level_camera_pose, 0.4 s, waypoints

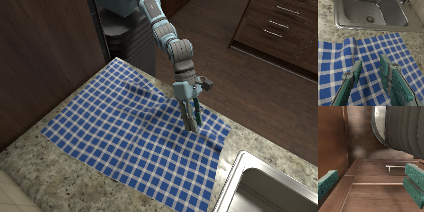R -544 879 1009, 0 100 0, 82 0 -57, 120. L 136 514 261, 27 71 -65, -70 -31 -64, 36. Camera 1527, 3 85 53, 100 -3 0
R364720502500600500582500443120 L534629315527571435430469436036

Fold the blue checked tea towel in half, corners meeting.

L565636320538567436425481436036
